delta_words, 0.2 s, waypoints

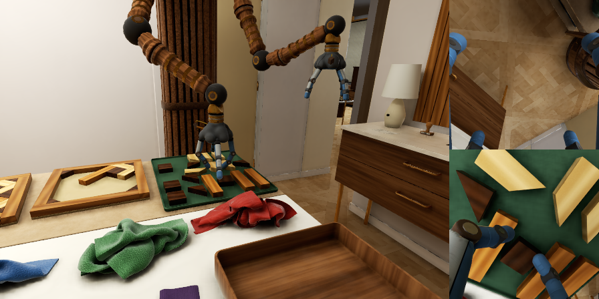R -32 394 970, -1 100 1, 99 1 12, 44, tips 0 -32 179, 143 0 160, 0 32 179, -146 0 158. L 465 129 1192, 0 100 0, -90 0 -43, 195, tips 0 110 179, 110 0 179, 0 -110 179, -110 0 179. Base. Camera 466, 0 32 95, 100 -1 0

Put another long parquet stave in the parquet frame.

R right 55 near 3 ccw 4 close 1t500500500i504500496m500499500r500500500 L right 0 tipaway 0 B500500500
